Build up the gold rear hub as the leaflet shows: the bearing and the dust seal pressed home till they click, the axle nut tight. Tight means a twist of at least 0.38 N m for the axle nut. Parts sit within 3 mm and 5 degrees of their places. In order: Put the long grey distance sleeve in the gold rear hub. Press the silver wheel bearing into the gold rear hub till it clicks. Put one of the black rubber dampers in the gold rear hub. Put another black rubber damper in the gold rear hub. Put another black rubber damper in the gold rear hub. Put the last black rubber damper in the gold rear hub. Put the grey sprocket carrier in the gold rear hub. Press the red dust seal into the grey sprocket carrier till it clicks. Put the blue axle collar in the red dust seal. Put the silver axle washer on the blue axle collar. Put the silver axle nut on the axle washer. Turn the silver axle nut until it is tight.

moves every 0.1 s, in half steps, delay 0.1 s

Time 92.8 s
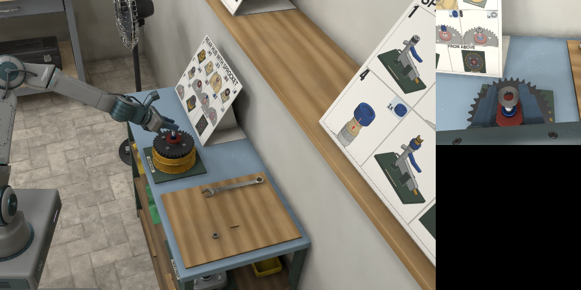C541 R471767577569560540550500414026e352691541

hold
R500500497
hold
hold
R499506499500500503500
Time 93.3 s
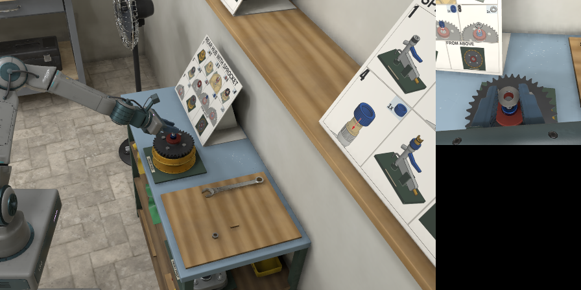C541 R471769577569560540550500414026e352692542

R497514500
R497516500
R497516500499500501500
R499514499
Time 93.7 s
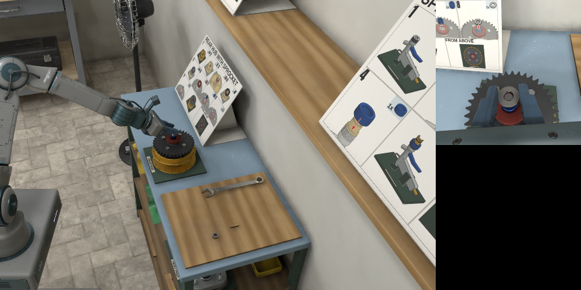C541 R470771577568561540550500414026e353693543

R501518499
R500520500
R500518500
R500510500
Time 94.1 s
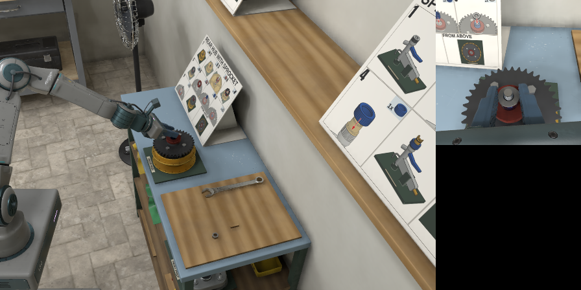C541 R470775577568562540550500413026e353696545

hold
hold
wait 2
R499500499500500500514
R499500499500500500511
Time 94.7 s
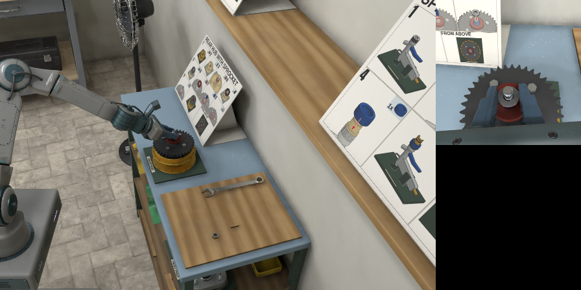C541 R470776577568562540550500414026e353696545

hold
hold
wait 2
R486488489
R470476477
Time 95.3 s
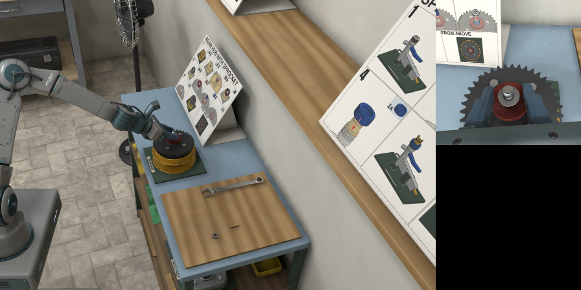C541 R469775576568562540550500414037e352695545

R462468461500500503500
R472474446497502509500
R504496426493504516500e534446441
R536518410489506523500e569464453
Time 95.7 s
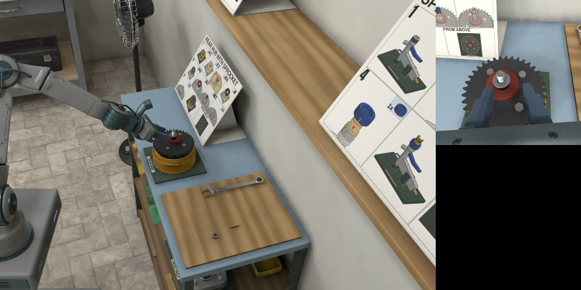C541 R464770566565566538549501413037e351685535

R555532404487504526500e585486471
R558534401485504527500e582506489
R552532398487506529500e578522505
R552534398487506529500e578534510
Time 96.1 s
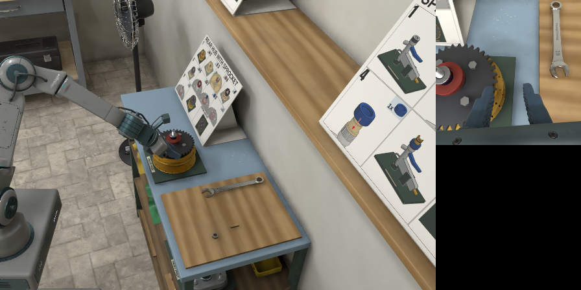C541 R475777546552580529546502411037e367685532

R554534399487506529500e584540510
R555532398485506527500e589546505
R554530399487506526500e592548499
R554532399487506526500
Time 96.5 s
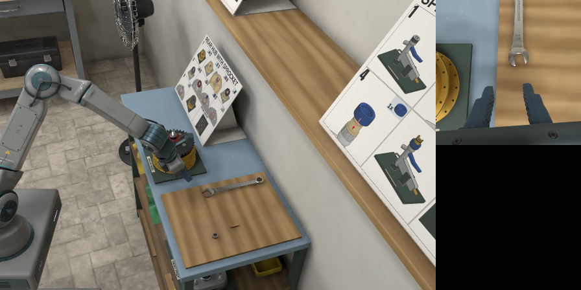C541 R486784525536591519541502409037e385694533

R554530399488506527500
R554530399487506529500
R554530399485506527500
R552530401487506526500
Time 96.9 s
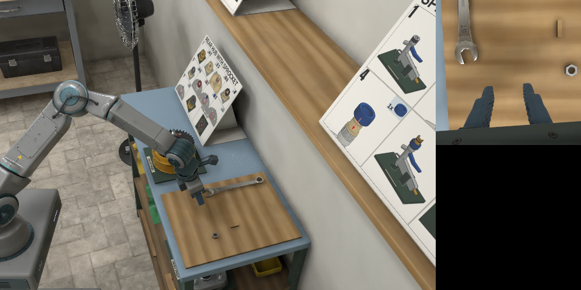C541 R497790504518598509537502407037e406706527

R551530402487506526500
R547528410488506524500
R535530437492504517500
R519530466496502510500
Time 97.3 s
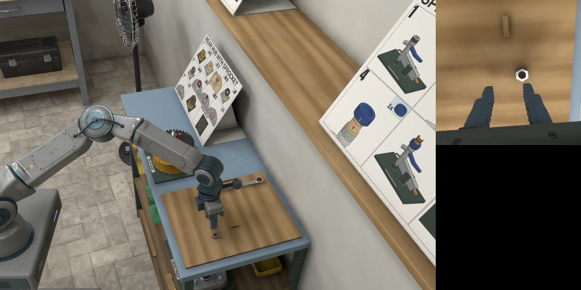C541 R506796486501600501533500406037e423719515

R507520487
hold
hold
hold
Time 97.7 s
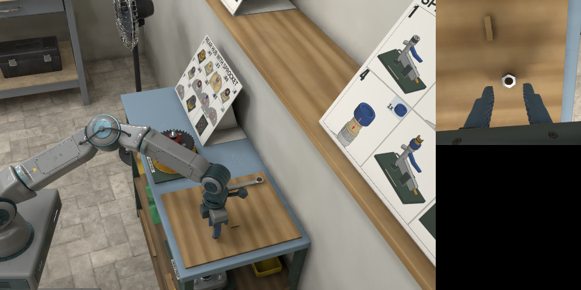C541 R506799485500600500533500405037e425722514

hold
R504516501
R507532501
R506542500
R504534498
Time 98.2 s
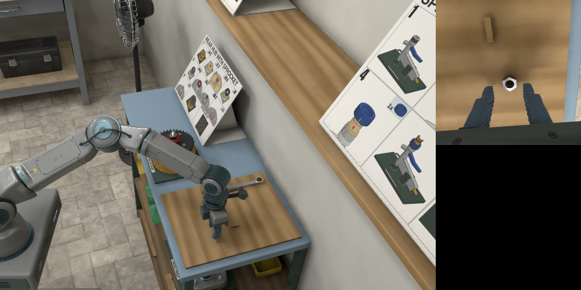C541 R507803485500600500533501405037e426724514

R500520500
R500508500
hold
hold
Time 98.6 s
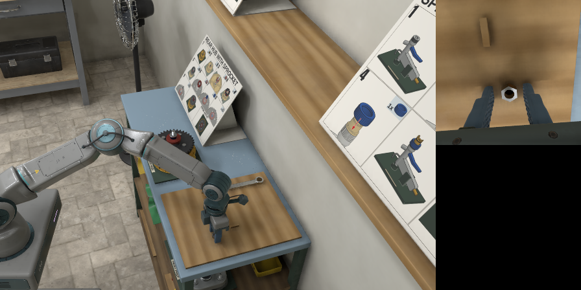C541 R507807485500600500533500405037e426726514

R500500500499500499463
hold
hold
hold
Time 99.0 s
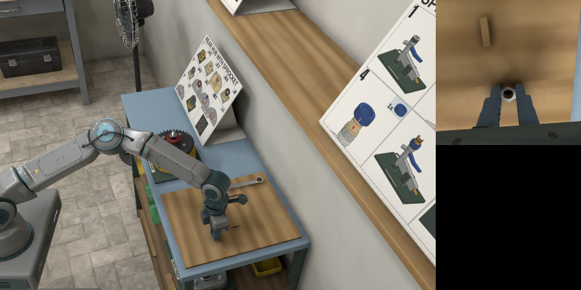C541 R507807485500600500533500405018e426726514

R500496500
R497478503
R495458511500496500500e487482507
R483446536500484500500e475472523
R471446563500472500500
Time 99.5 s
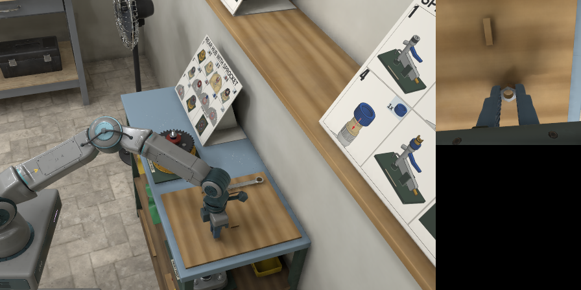C541 R507801486501600500535500406018e424722516

R464452582500464500500
R461460587499460501500
R463464589499460501500
R460464589499460501500
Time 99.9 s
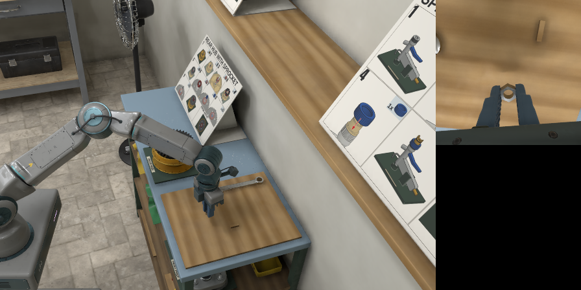C541 R500792503501600500557499418018e414714525

R461464587501460501500
R461466587501460501500
R461464587500460500500
R460464589500460500500
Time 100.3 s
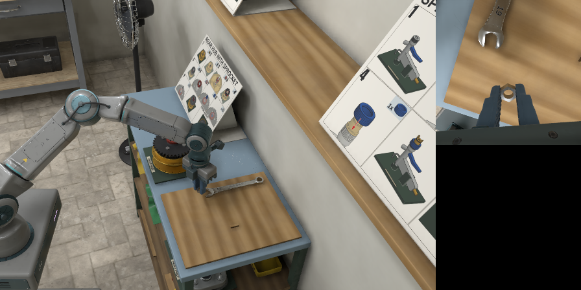C541 R492785521500600500578500437018e404708530

R460464589499460501500
R461464587499460501500
R461464587500460500500
R463464589500460500500e465492519
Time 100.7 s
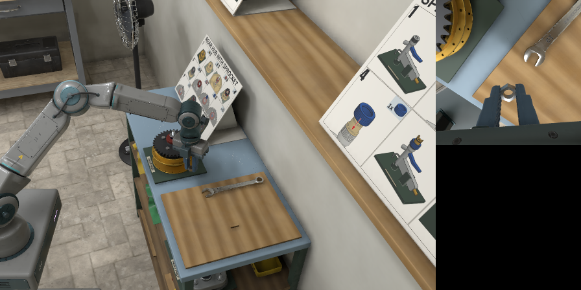C541 R484777539500600500593500462018e396704534

R463464589500460500500
R462466590500460500500
R461464587500462500500
R460466586500462500500
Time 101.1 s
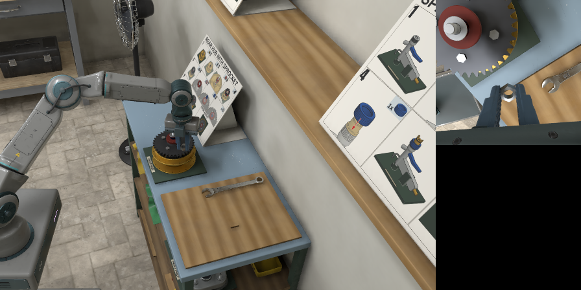C541 R477770557501600500599499490018e390703538

R461472585500462500500
R465482577500464500500
R477506553500476500500
R489526526500488500500
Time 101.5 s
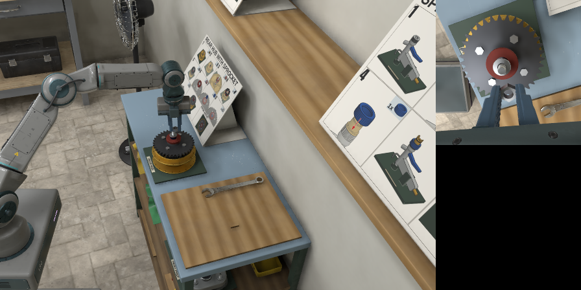C541 R470765574501600500599499515018e387704540

R499524507
R500510500
hold
hold
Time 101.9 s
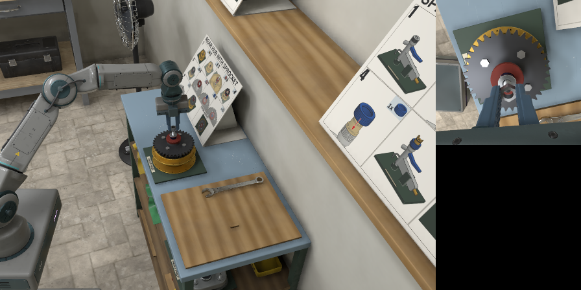C541 R469769576501600500598499518018e387705541

R500504497501500501500
R500512497503500503500
R500514497
R500514500
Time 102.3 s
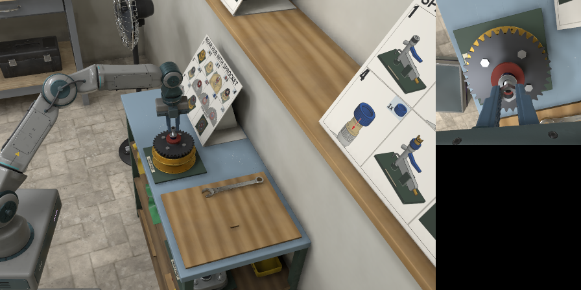C541 R469771575500600501598500518018e387705541

R500514500
R500516500
hold
hold
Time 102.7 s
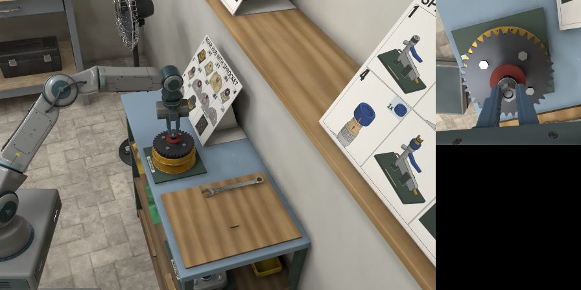C541 R469773575500600501598500518018e387706541

R500502500501544501500
R500502500501588501500
R500502500501612501500
R500502500501614501500
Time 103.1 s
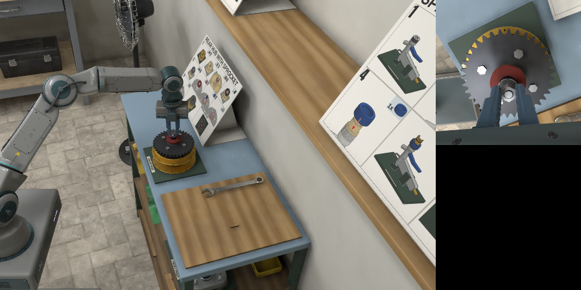C541 R469773575500600501598501480018e386707543

R500502500503614503500
R500502500503614503500
R500502500503614503500e493524519
R500502500502612504500
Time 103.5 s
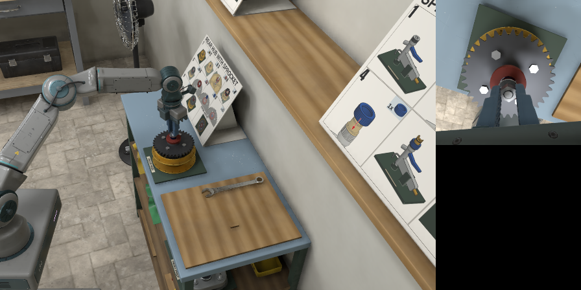C541 R469773575500600501554501416018e385711546

R500502500502612504500
R500502500503614503500
R500502500501614501500
R500502500503612503500
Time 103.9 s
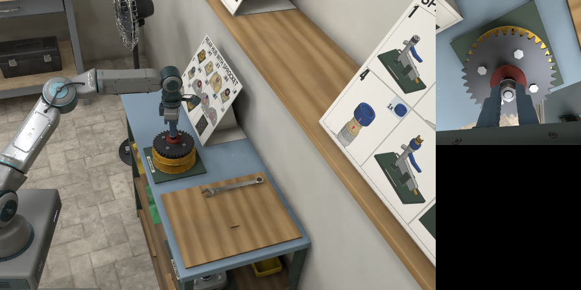C541 R469774575500600501478501403018e384715549

R500502500503612503500
R499502499503614503500
R499502499503614503500
R499502499503612503500
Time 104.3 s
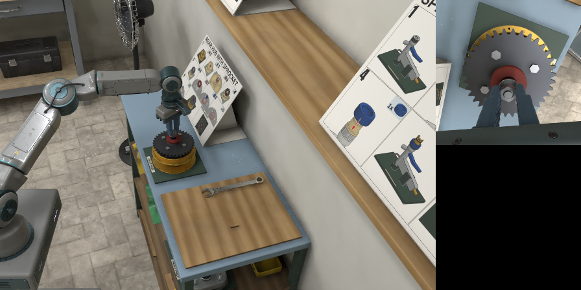C541 R469774575500600501415500448018e384718551

R499502499503612503500
R499502499503612503500
R499502499502614504500
R499502499502614504500
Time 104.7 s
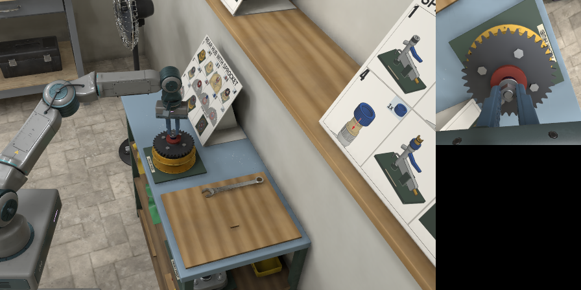C541 R469774575500600502403499523018e383721552

R497502500502612504500e500522508
R497502500500604503500
R497502500500568503500
R497500500501528501500
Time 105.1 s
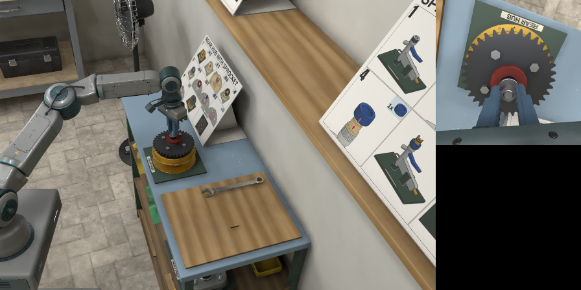C541 R469774575500600501445499583018e383724554

hold
hold
R497502500501500501514
R497502500501500501511
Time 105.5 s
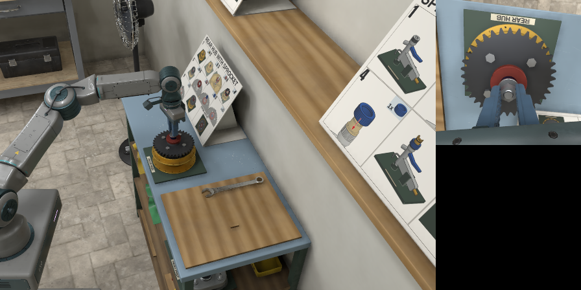C541 R469774575500600501450499586018e383724554

hold
hold
R501498499500492500500
R501498499500454500500
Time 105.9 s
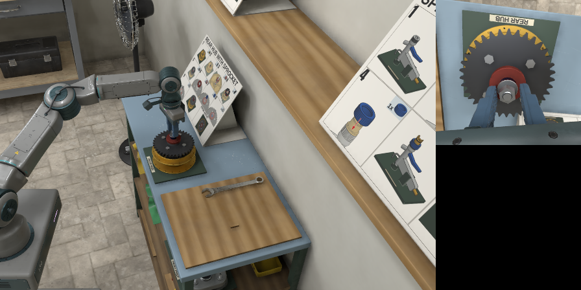C541 R469774575500600502450498586029e383724554

R501496499499414499500
R500498500499390499500
R500498500499386499500
R500500500499386499500
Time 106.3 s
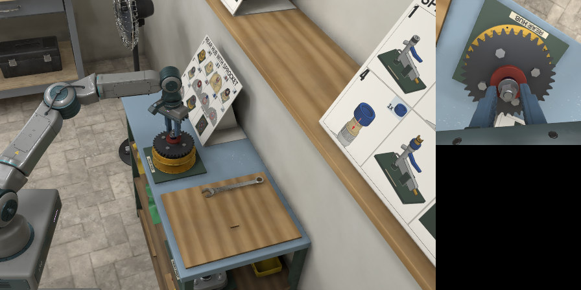C541 R469774575499600502410498543029e384721552

R501500499498386496500
R499500499498386496500e497488497
R499500499499386499500
R500498500499386499500
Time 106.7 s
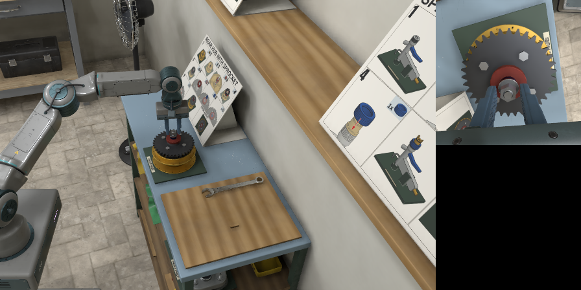C541 R469774575499600502406500465029e384718551

R501498499500384497500
R501500499500384497500
R501500499498386496500
R500500500497386497500
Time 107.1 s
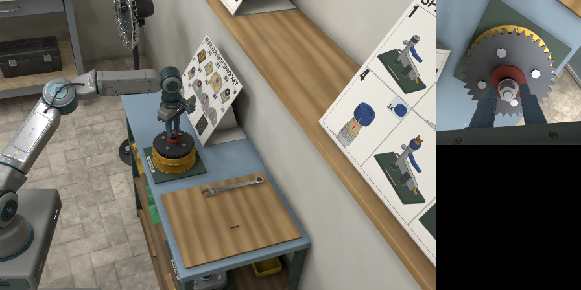C541 R469774575499600502461501408029e384715549

R497500500499386499500
R500500500499386499500e504486490
R501500499500386497500
R500498500500386497500
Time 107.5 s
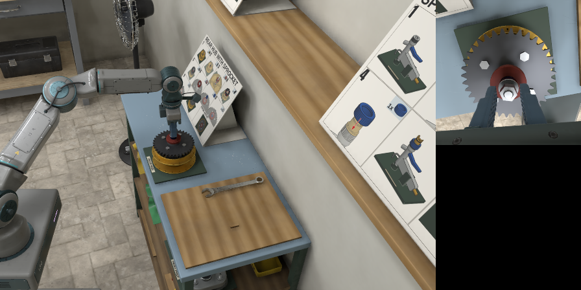C541 R469774575499600501539502408029e385711546

R499498499500386497500
R501500499499386499500
R500500500499386499500
R501500499499386499500
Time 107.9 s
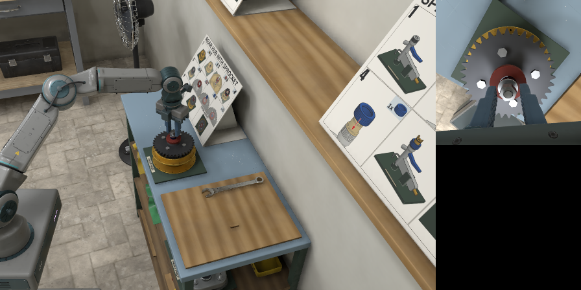C541 R469774575499600501593501464029e387708543

R499500499500386497500
R499500499500386497500e504486487
R501500499500386497500
R501500499497384497500
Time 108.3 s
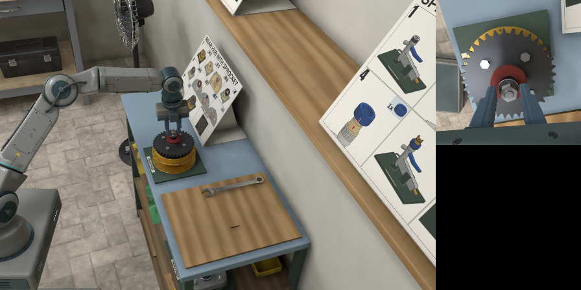C541 R469774575499600502591500542029e388704540

R500500500497392497500
R500498500499430499500
R500498500500472500500
hold
